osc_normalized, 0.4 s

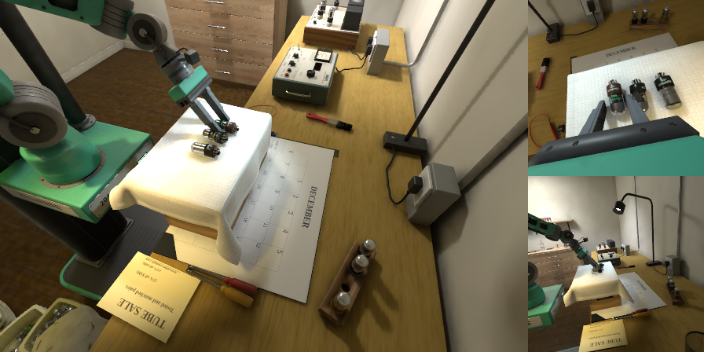R 418 208 184, 57 -2 -82, -3 -100 0, 43. Camera 693 -287 618, -18 62 -76, 95 30 2

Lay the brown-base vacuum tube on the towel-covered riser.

[0.000, 0.000, -0.002, 0.000, 0.000, 0.000, 0.60]
